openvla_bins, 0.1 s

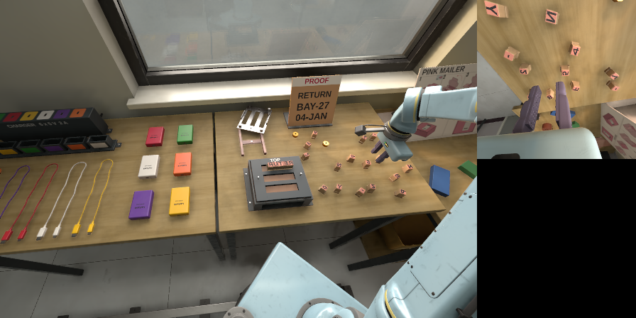R 454 -24 640, 0 57 82, -5 -82 57, 25. Base. Camera 628, 0 -57 -82

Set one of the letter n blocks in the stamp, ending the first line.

151 127 129 128 129 128 88 128 128 128
